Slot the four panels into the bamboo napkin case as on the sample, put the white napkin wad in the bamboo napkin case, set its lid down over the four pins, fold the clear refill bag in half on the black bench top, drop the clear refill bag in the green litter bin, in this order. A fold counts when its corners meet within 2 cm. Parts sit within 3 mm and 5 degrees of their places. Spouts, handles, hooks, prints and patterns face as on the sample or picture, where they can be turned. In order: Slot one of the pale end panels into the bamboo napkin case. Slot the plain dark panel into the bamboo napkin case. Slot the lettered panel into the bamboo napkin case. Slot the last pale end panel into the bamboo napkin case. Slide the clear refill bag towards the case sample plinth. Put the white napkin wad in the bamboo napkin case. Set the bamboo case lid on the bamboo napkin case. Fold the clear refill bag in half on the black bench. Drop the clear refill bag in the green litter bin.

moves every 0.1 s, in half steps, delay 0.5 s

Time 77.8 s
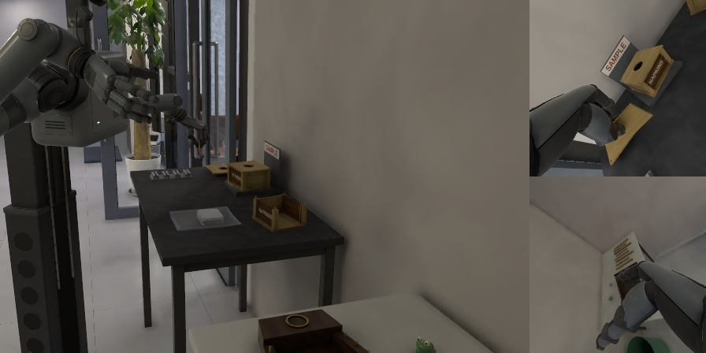C516 R443528511592527528516540410096t517487622i529606623m506607625r482607621e330565507 L435616795512596525401514495000t516460623i524445624m506445624r487445620e343569721

L559492411496524492500
L559494411498524493500
L561496413498524493500
L561498413496524492500
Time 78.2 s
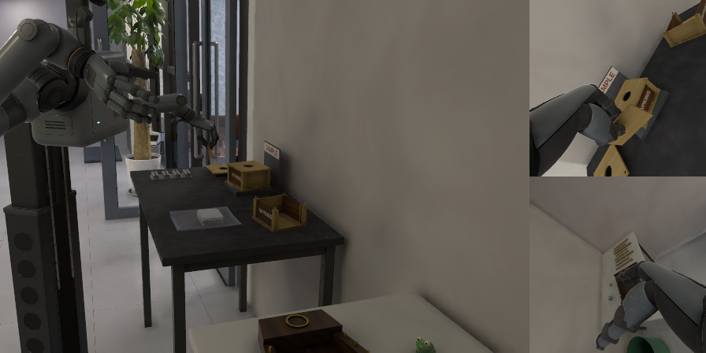C516 R443529511592527528516540410096t517487622i529606623m506607625r482607621e330565507 L446613778520596521402518510000t516460623i524445624m506445624r487445620e343571719

L561500411496524492500t504472487m500509495r500502499
L559502411496524492500
L559502413496524492500
L559504411496524492500
